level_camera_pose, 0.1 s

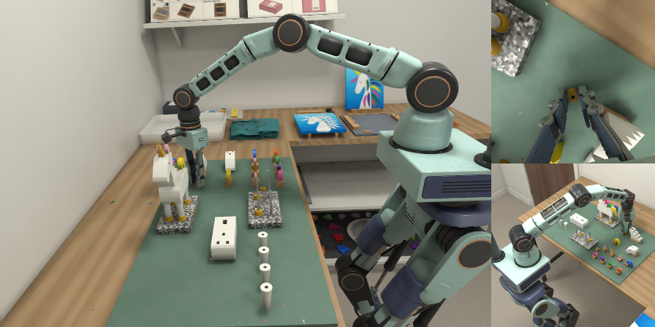R -185 511 997, 0 100 0, -70 0 71, 21. Base. Camera 547, -2 42 91, 100 4 0
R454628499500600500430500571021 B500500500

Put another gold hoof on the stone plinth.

R454621499500600500430500571016
